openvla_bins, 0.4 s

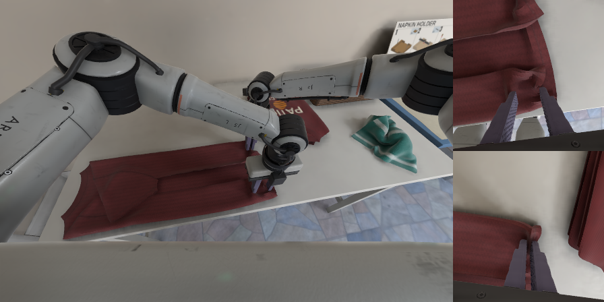R 94 -20 609, 0 57 82, 99 -14 10, 8. L 116 118 495, 0 57 82, 99 -14 9, 40. Base. Head 0 55. Camera 1312, 0 -57 -82

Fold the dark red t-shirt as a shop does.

128 128 128 128 128 128 9 135 133 126 128 128 128 79 128 128 128 128 128
